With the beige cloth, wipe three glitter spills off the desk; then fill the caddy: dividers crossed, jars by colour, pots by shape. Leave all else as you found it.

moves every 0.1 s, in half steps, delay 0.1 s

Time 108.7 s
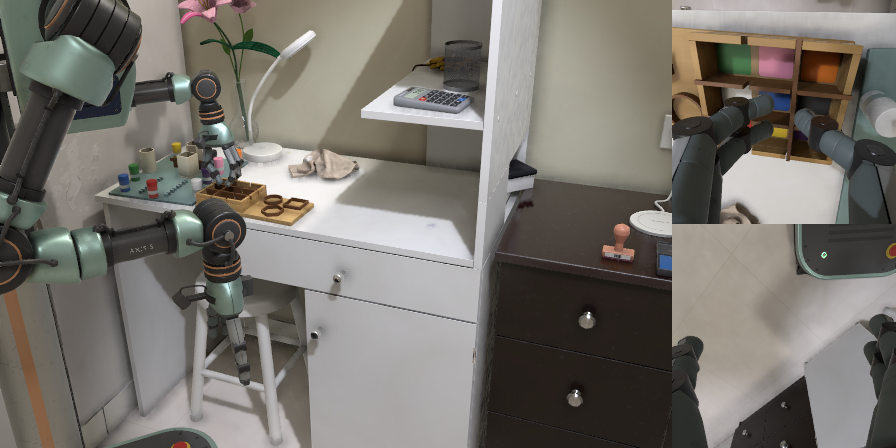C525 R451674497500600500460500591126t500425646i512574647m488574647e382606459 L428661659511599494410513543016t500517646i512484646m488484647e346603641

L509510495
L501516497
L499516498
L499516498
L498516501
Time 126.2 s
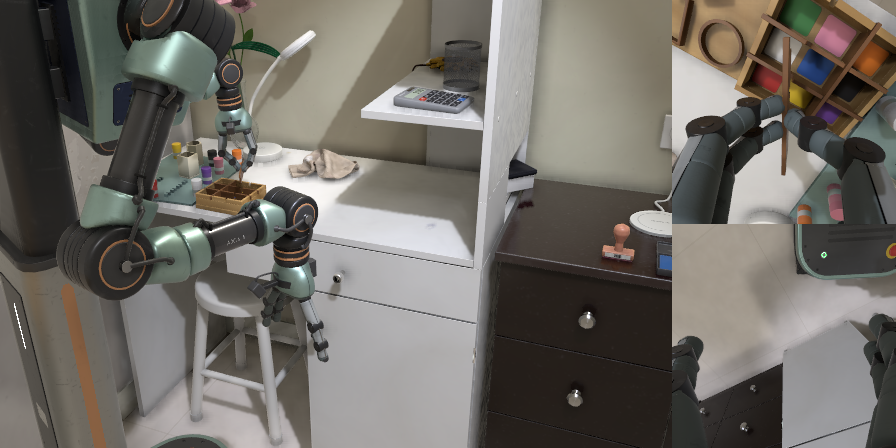C525 R477675508500600500436500577126t500425646i512574647m488574647e421606453 L437655663509600498401510511000t500508644i512493646m488494646e371614616

L494502474501538497500
L494504474501538497500
L493504476501536497500
L494508478501530497500
L495510484501520497500
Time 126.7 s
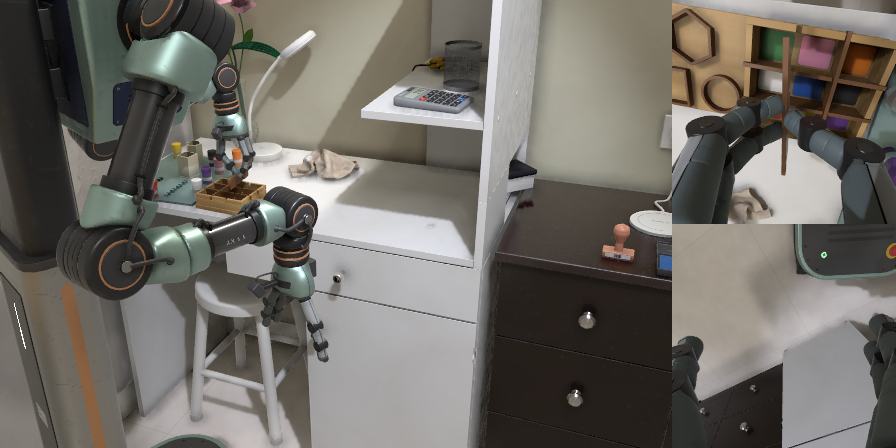C525 R477675508500600500436500577126t500425646i512574647m488574647e421606453 L436656657510599495409511540000t500508644i512493646m488494646e368615613

L499512491500510500500
L500508496500504500500
L499502498500502500500
hold
hold
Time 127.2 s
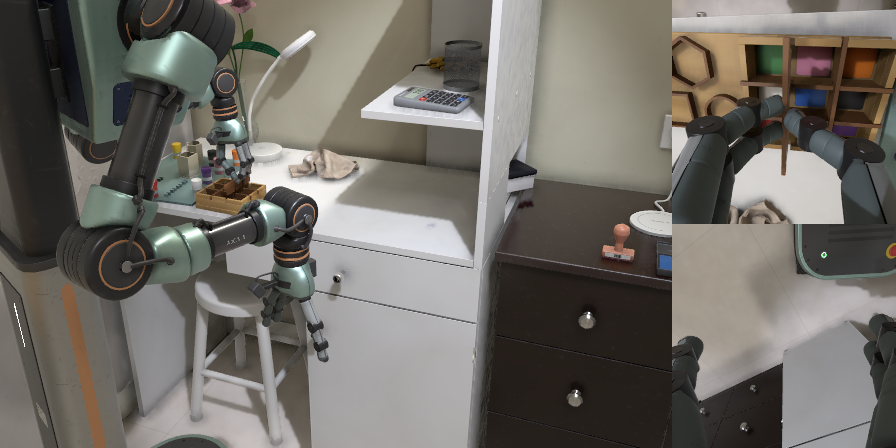C525 R477675508500600500436500577126t500425646i512574647m488574647e421606453 L436658656510599495412512547000t500508644i512493646m488494646e368615611

L499498498503500498500
L499498498509500495500
L499504498510500494500
L496510498511500496500
L498516497511500496500
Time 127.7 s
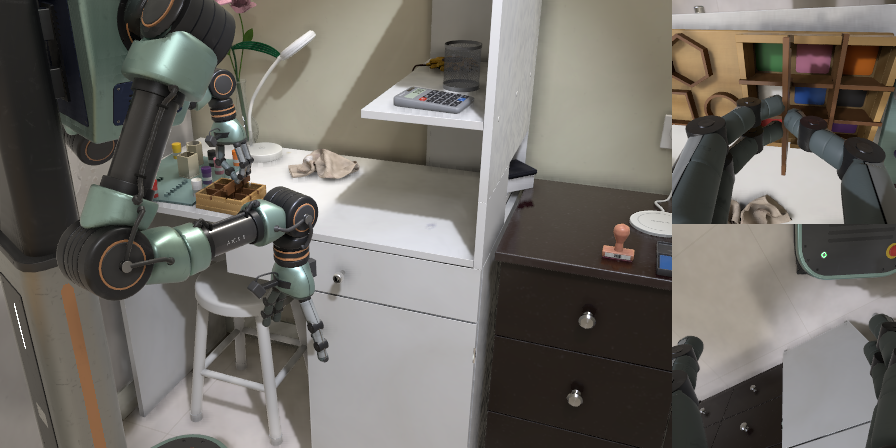C525 R477675508500600500436500577126t500425646i512574647m488574647e421606453 L436659656513599500413512547000t500508644i512493646m488494646e365616609

L498514497509500495500
L497508495t500475485i500522488m500523487
L497504495500500500500
L498504497497500502500
L499504498493500504500
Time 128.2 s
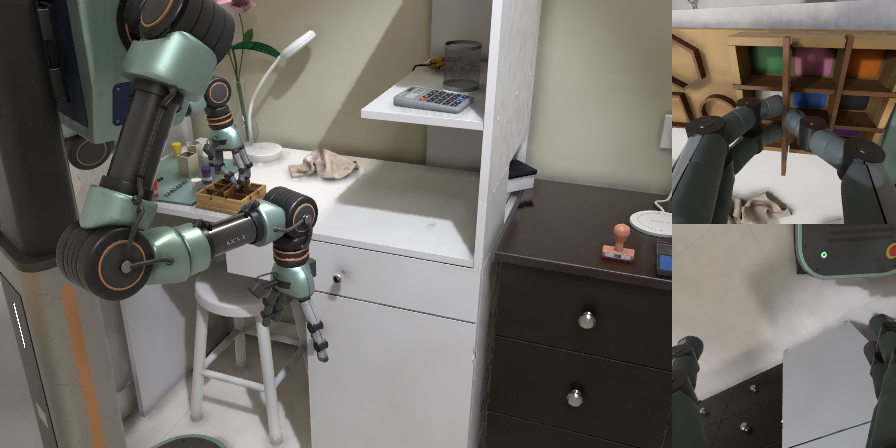C525 R477675508500600500436500577126t500425646i512574647m488574647e421606453 L435661655515599504413511548000t500508644i512493646m488494646e364617606

L499506503488500507500
L502508503485500506500
L501508502487500505500
L499506503491500505500
L500504500495500503500
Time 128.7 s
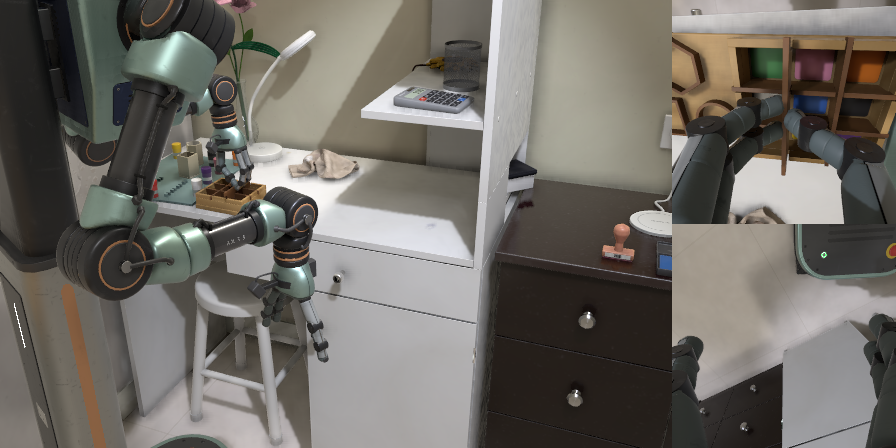C525 R477675508500600500436500577126t500425646i512574647m488574647e421606453 L436663656510599494412512547000t500508644i512493646m488494646e368616610

hold
hold
hold
L499504498
L499506498
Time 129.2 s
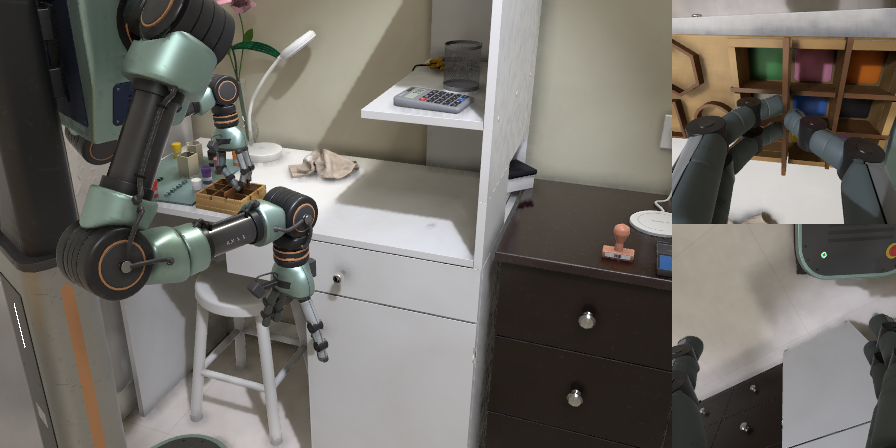C525 R477675508500600500436500577126t500425646i512574647m488574647e421606453 L436663656510599494412512547000t500508644i512493646m488494646e369616610

L499508498
L499508498
hold
hold
L498500501t500477487i500520490m500521488
L497498499t500483491i500515493m500516492
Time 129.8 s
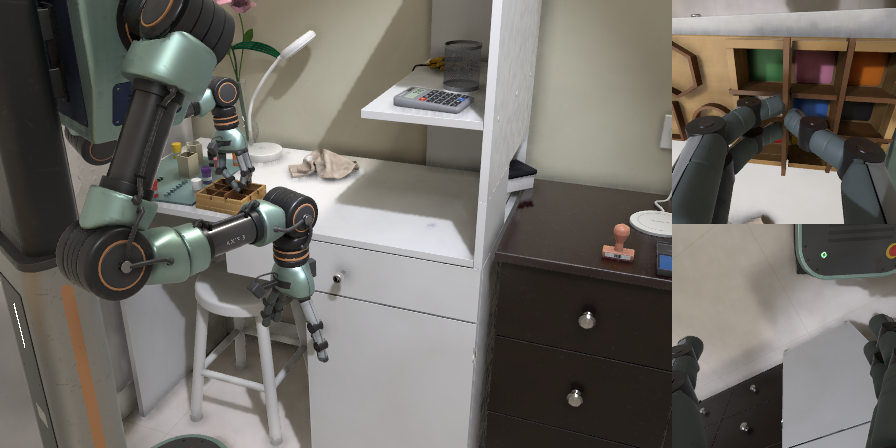C525 R477675508500600500436500577126t500425646i512574647m488574647e421606453 L436664656510599494412512547000t500508645i512493646m488494646e369616610

Lt500494498i500505498m500506498
L499498498t500501500i500499500m500499500
Lt500502500i500498500m500498500
Lt500503499i500497499m500497499
Lt500503500i500496500m500496500
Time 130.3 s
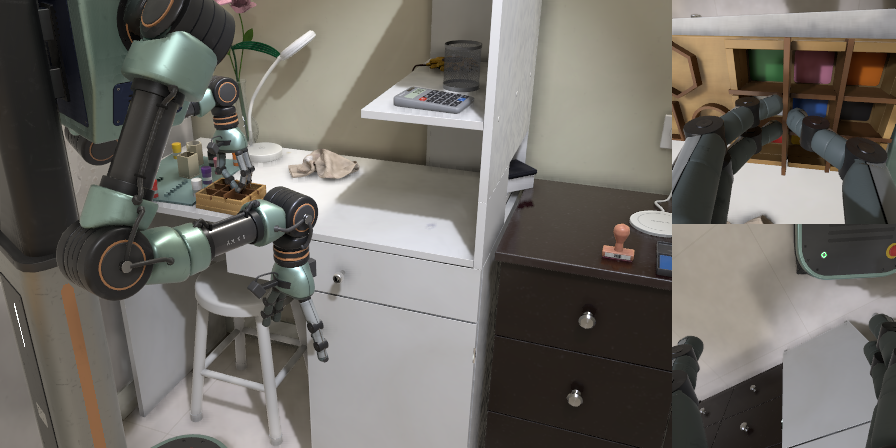C525 R477675508500600500436500577126t500425646i512574647m488574647e421606453 L436664656510599493412512547003t500512645i512491646m488492647e368616610

Lt500505500i500495500m500493500
Lt500503501i500496501
hold
Lt500501500m500499500
Li500499500
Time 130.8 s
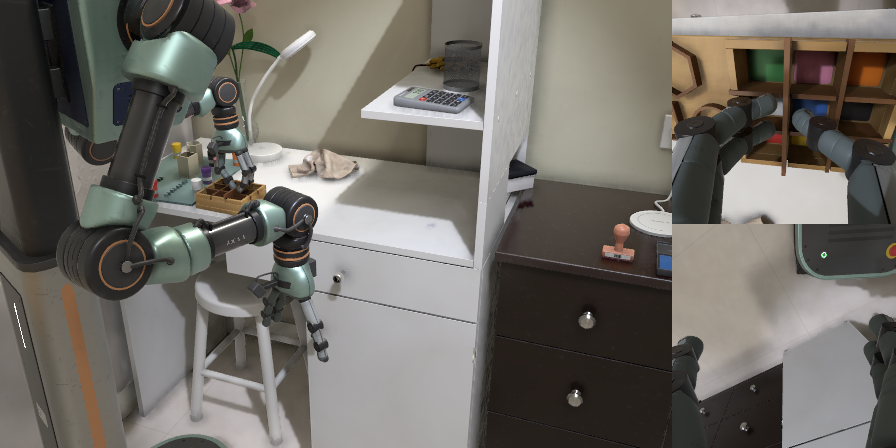C525 R477675508500600500436500577126t500425646i512574647m488574647e421606453 L436664656510599493412512547013t500516645i512486646m488485647e368616610

L497496499502498499500
L497494499502496499500
L497494499502494499500
L497494499
L499496498500496500500
L499496498500498500500
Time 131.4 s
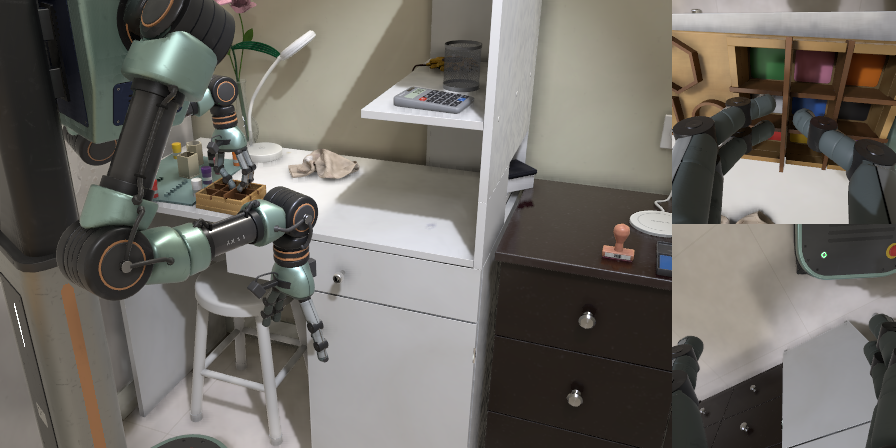C525 R477675508500600500436500577126t500425646i512574647m488574647e421606453 L435663656511599495411512544014t500516645i512485646m488485647e367616610

hold
Lt500497500i500504500m500504500
Lt500496500m500505500
Lt500496500i500505500m500505500
Lt500496500i500505500m500505500
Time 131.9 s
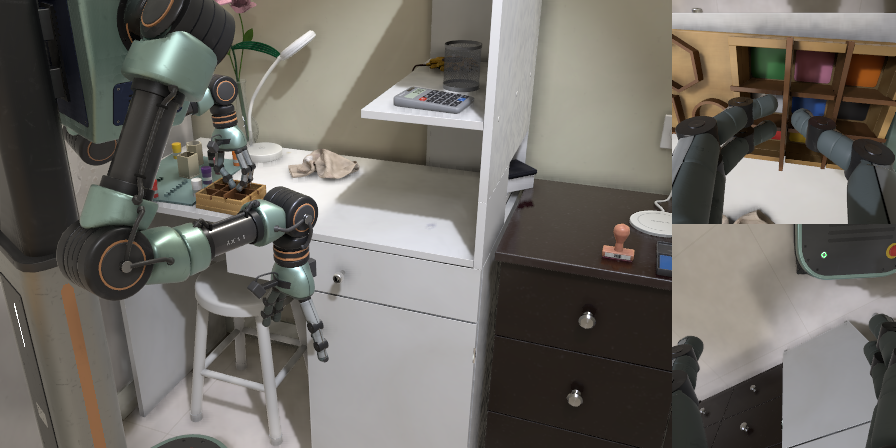C525 R477675508500600500436500577126t500425646i512574647m488574647e421606453 L435663656511599495411512543008t500513645i512488646m488489647e367616610

Lt500496500i500505500m500505500
Lt500496500i500505500m500505500
Lt500500499i500501500m500501500
Lt500493496i500506497m500506497
Lt500485492i500511494m500511494
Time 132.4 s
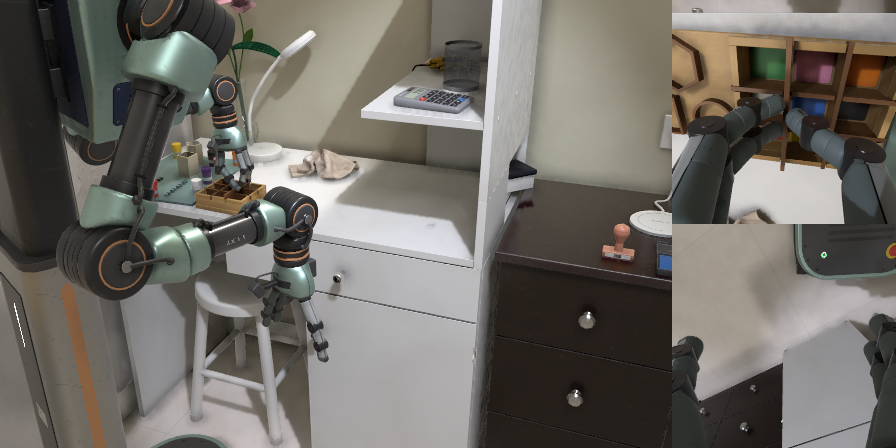C525 R477675508500600500436500577126t500425646i512574647m488574647e421606453 L435663656511599495411512543000t500510645i512493647m488493647e367616610

Lt500480490i500515492m500515492
Lt500487494i500511495m500511495
Lt500493496i500507497m500507497
Lt500492496
Li500508497m500508497
L499504498t500491495i500508496m500508496
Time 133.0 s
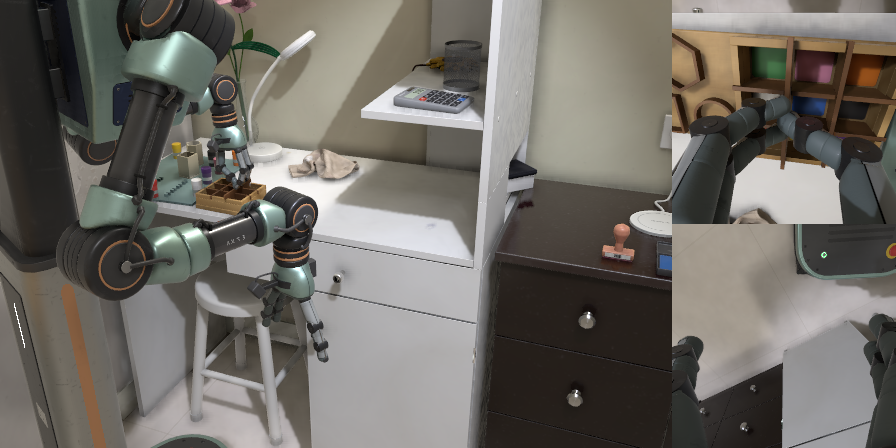C525 R477675508500600500436500577126t500425646i512574647m488574647e421606453 L435662656511599495411512543000t500503642i512497644m488497644e367616610

L499508498t500490495i500509496m500509496
L499514498t500489494
L499518498t500488494i500510495m500510495
L499518498t500488493m500511494
L497512499t500487493
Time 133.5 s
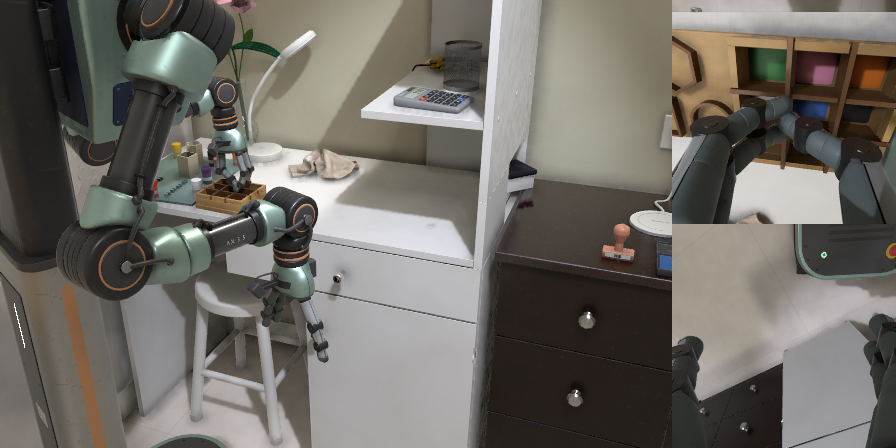C525 R477675508500600500436500577126t500425646i512574647m488574647e421606453 L436664656511599495411512543000t500504642i512497644m488497644e368616609

Li500510495
hold
L499508498
hold
L499502498
L499494498
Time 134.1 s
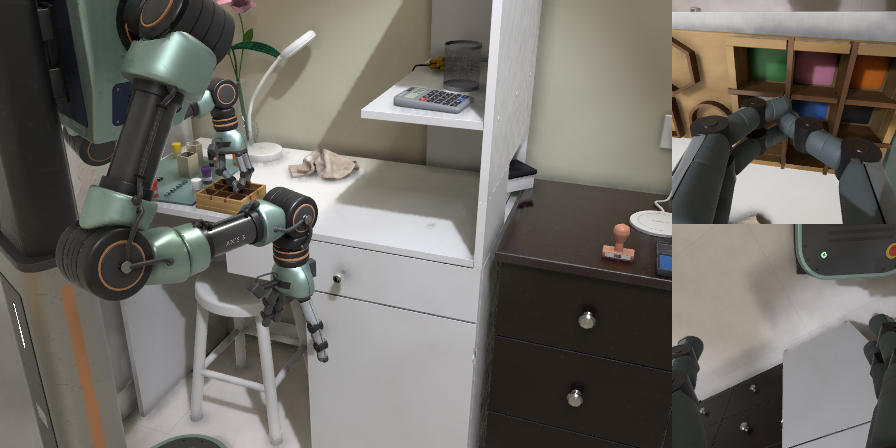C525 R477675508500600500436500577126t500425646i512574647m488574647e421606453 L435664656511599495411512543000t500503642i512497644m488497644e368616610

L499492498t500491495i500507496m500507496
L500492500t500501500i500498500m500498500
Lt500511503i500489502m500489502
Lt500514503i500487502m500487502
Li500490502
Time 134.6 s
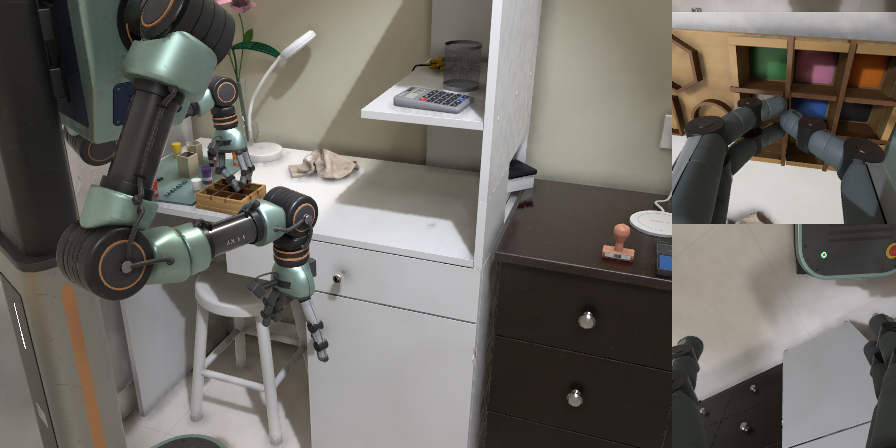C525 R477674508500600500436500577126t500425646i512574647m488574647e421606453 L436663656511599495411512543010t500514645i512487646m488487646e368616610

hold
Lm500498500
hold
L501492497
L502482496
L511482491499500498500
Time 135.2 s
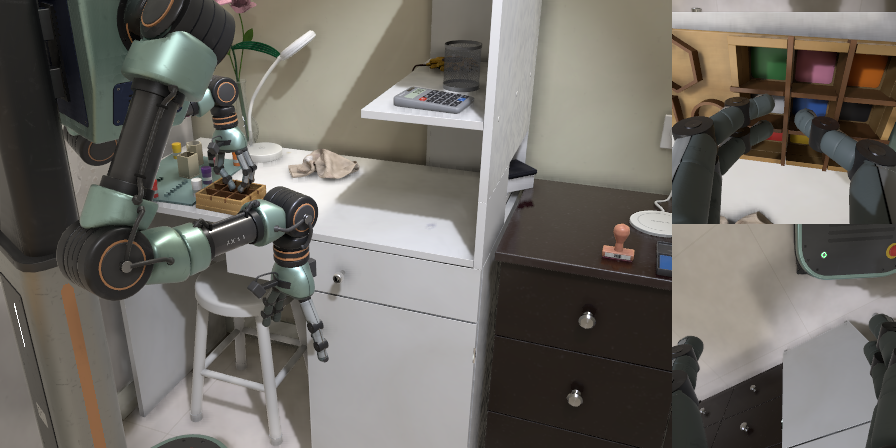C525 R477675508500600500436500577126t500425646i512574647m488574647e421606453 L436663656511599495411512543016t500517645i512484647m488484646e368616610

L521486488498500497500
L519498489498500497500
L510508494
L501516497
L499518498
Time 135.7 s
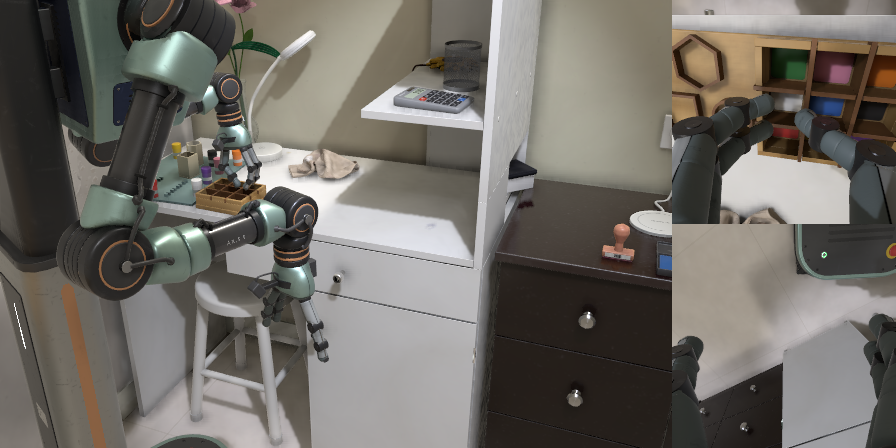C525 R477675508500600500436500577126t500425646i512574647m488574647e421606453 L439662654512599494411514543016t500517645i512484647m488484646e371617609

L497516499
L499520498
L501520497
Lt500503503
hold
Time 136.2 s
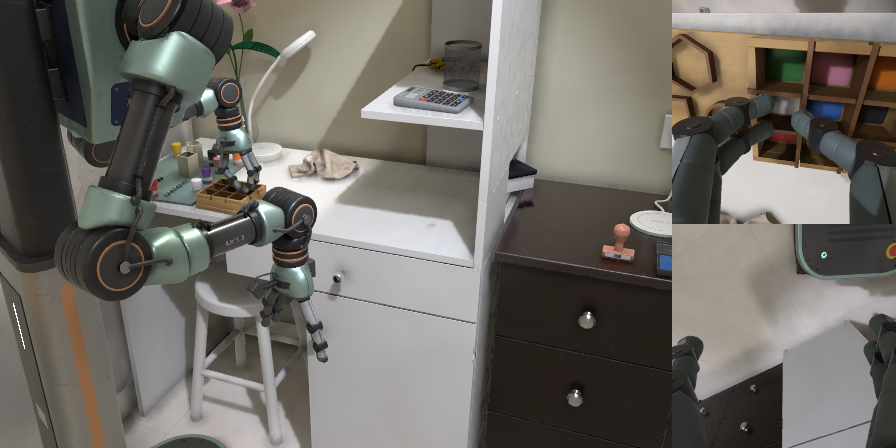C525 R477675508500600500436500577126t500425646i512574647m488574647e421606453 L439664654512599495411513543013t500514643i512484647m488484646e371617608

L502518496t500504504
L502518496t500505504
L502508496t500506504
L502494496t500508504i500498500m500498500
L498484508499500498500t500517503i500491500m500491500
L488474523502500499500t500517501i500491500
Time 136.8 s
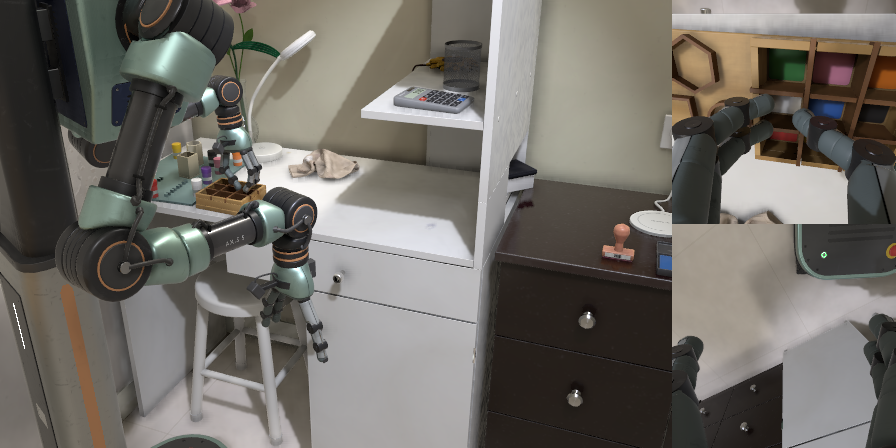C525 R477675508500600500436500577126t500425646i512574647m488574647e421606453 L439662654512599494411513543019t500519647i512483647m488483646e371617609

L476472549505500501500t500508499
L466476572507498503500t500499498
L459482592508498502500t500495498
L456488598509498504500
L456492598509498504500
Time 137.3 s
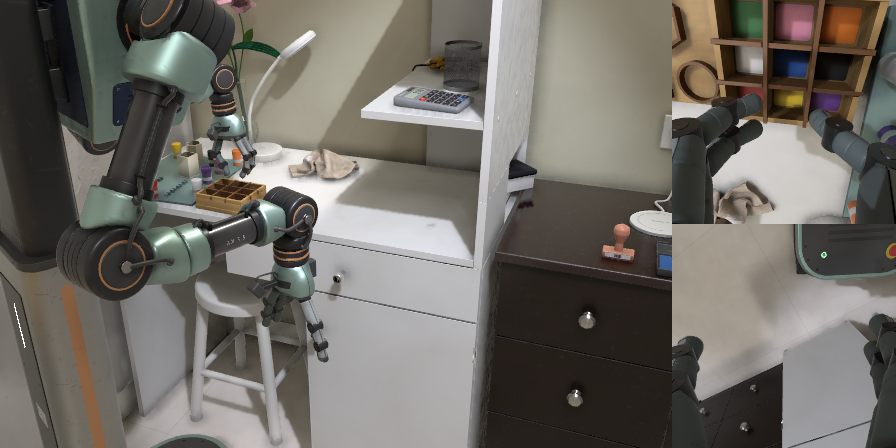C525 R477674508500600500436500577126t500425646i512574647m488574647e421606453 L431657674510600500410509543035t500527646i512475647m488475646e365610623

L458492597509500504500
L454492599511500503500
L455496597511498503500
L459498587509498504500
L466498576509498504500
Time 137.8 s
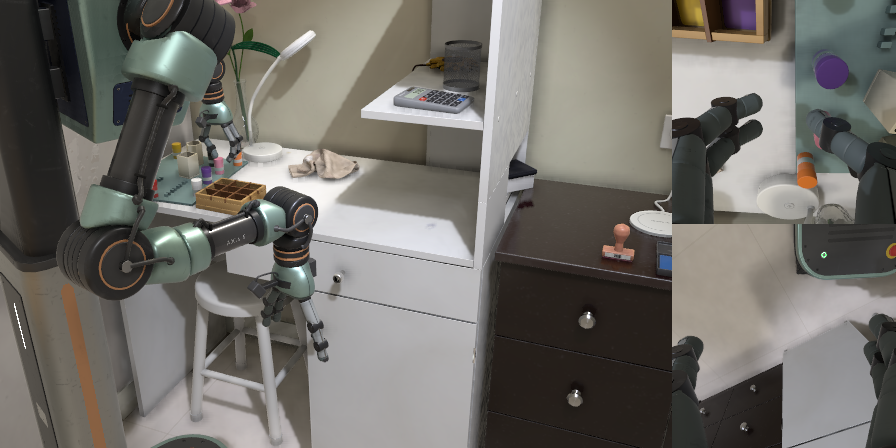C525 R477674508500600500436500577126t500425646i512574647m488574647e421606453 L419656699507599508409503542034t500526645i512475647m488475646e363601634

L476504554
L486512527
L495512508503500501500
L499504498
hold
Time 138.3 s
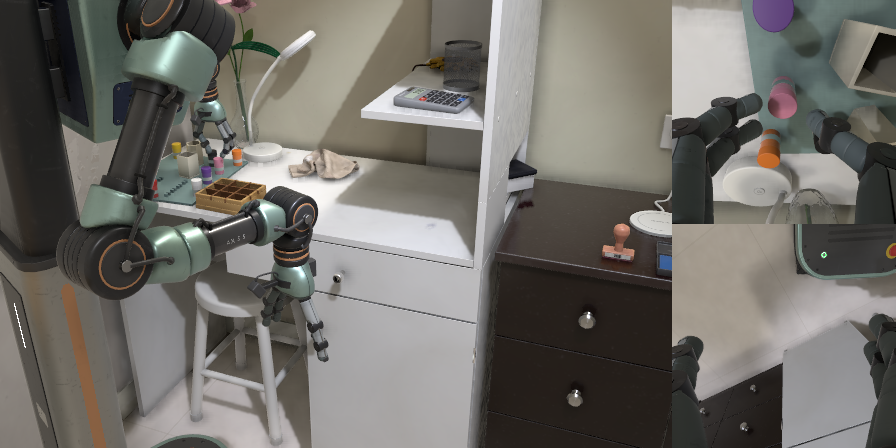C525 R477674508500600500436500577126t500425646i512574647m488574647e421606453 L416659707505599511409500542034t500526645i512475647m488475646e365600637

L499498498
hold
hold
L499506498
L499516498t500498500i500502500m500501500
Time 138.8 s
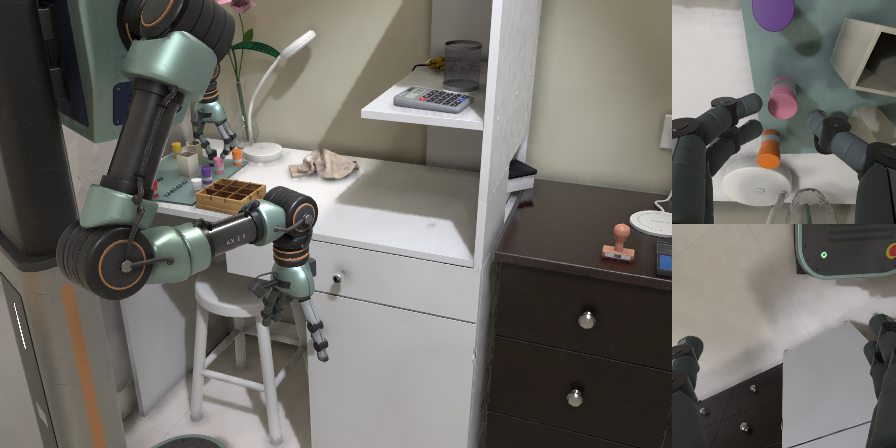C525 R477675508500600500436500577126t500425646i512574647m488574647e421606453 L416659707505599511409500542034t500526645i512475647m488475646e365600637

L501522497t500495500i500505500m500505500
L501520497i500505500
L500512496t500495500i500505500m500505500
L499504498t500495500i500505500m500505500
Lt500495500i500505500m500505500
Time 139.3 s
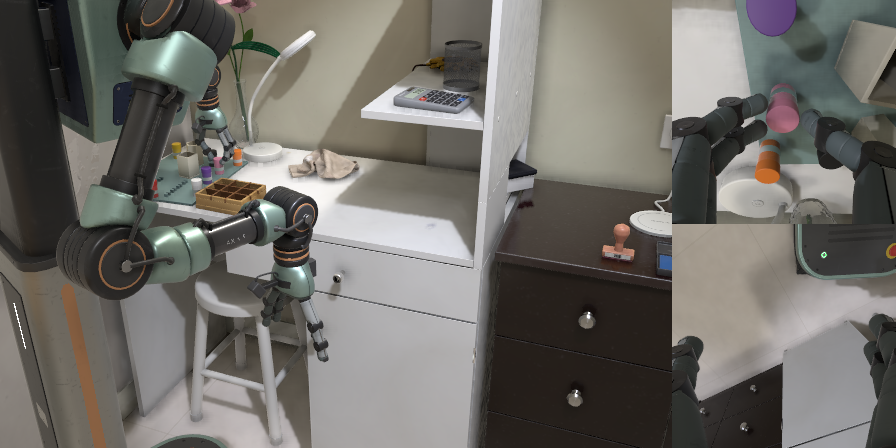C525 R477675508500600500436500577126t500425646i512574647m488574647e421606453 L416664707505599511409500542022t500520645i512481647m488481647e366601636

Lt500498500i500506500m500505500
Lt500497499i500502499m500502499
Lt500493497i500505498m500504498
Lt500488495i500507496m500507497
hold
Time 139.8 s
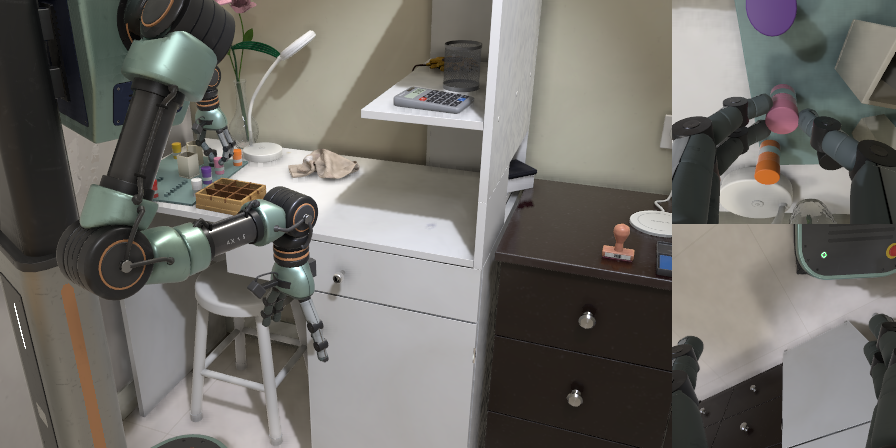C525 R477675508500600500436500577126t500425646i512574647m488574647e421606453 L416664707505599511409500542018t500518645i512483647m488482646e367601636

Li500508497m500508497
hold
hold
L498496497
hold
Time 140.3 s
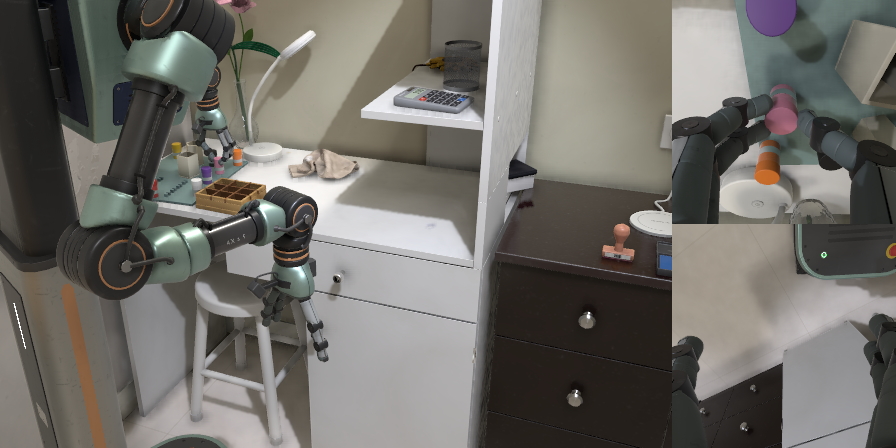C525 R477674508500600500436500577126t500425646i512574647m488574647e421606453 L416664707505599511409500542018t500518645i512483646m488483646e366601636

hold
L501496497
hold
L501494497
L501486497
L503478489
L510474471
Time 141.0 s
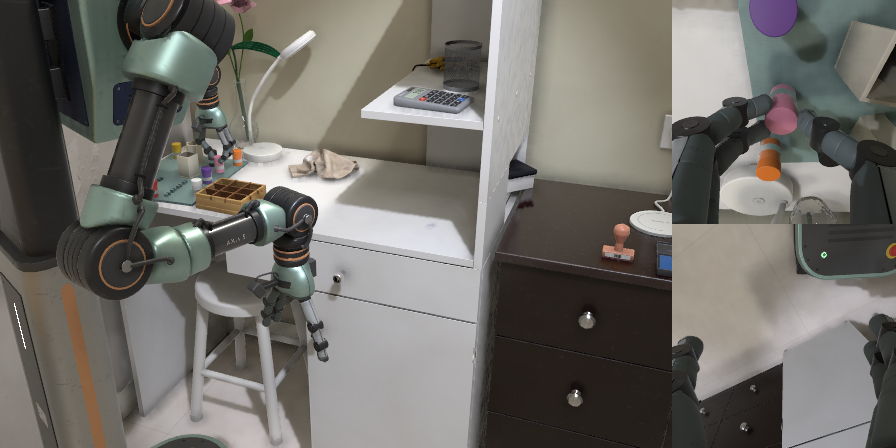C525 R477675508500600500436500577126t500425646i512574647m488574647e421606453 L416661705505599511409500542018t500518645i512483646m488483646e365601636

L518470448
L523466426
L526464410499502498500
L525466401
L520470400
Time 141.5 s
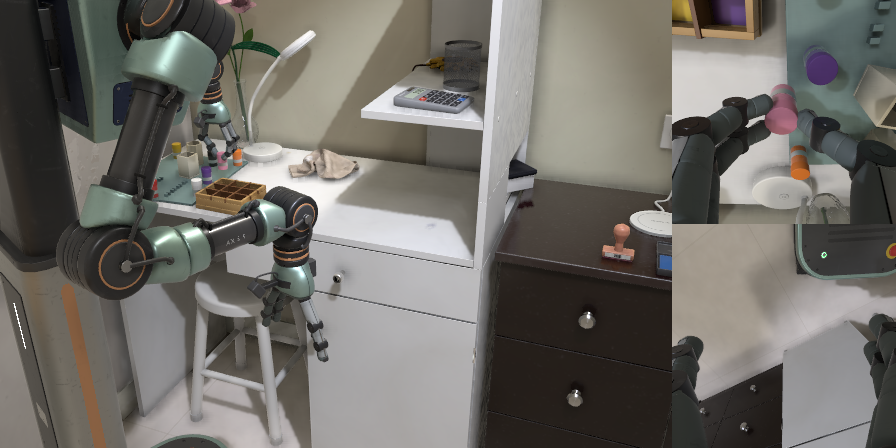C525 R477675508500600500436500577126t500425646i512574647m488574647e421606453 L422653687506599511410501543018t500518645i512483646m488483646e359605629

L516476398
L513484397
L511494393498502501500
L508500395
L505506406
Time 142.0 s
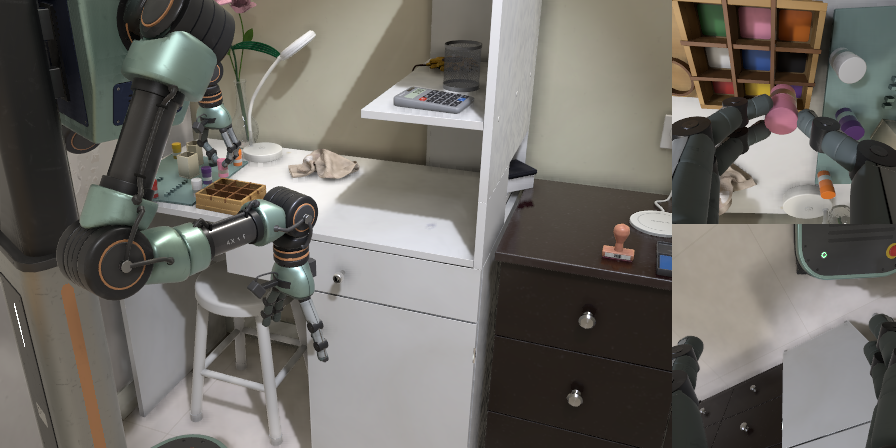C525 R477675508500600500436500577126t500425646i512574647m488574647e421606453 L426651661506599511410500543018t500518645i512483646m488483646e358613613

L504512425
L504516451
L502516476
hold
L499504498
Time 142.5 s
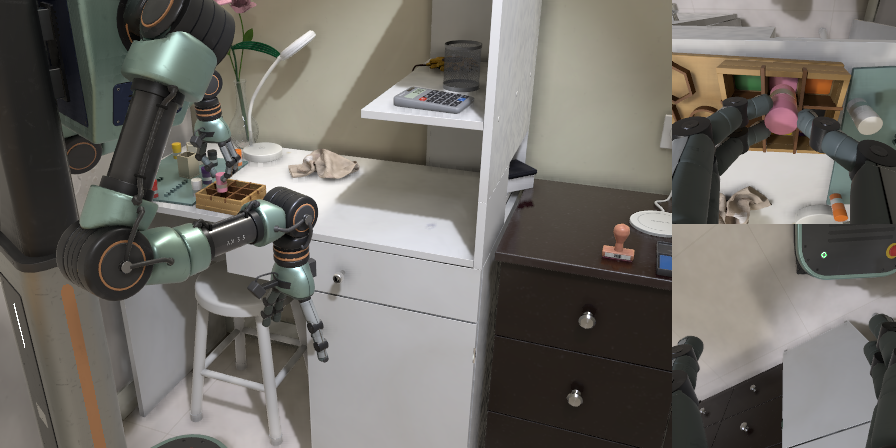C525 R477675508500600500436500577126t500425646i512574647m488574647e421606453 L426654650506599511410500543018t500518645i512483646m488483646e359618601

hold
hold
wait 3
L500500500
hold
L500498500
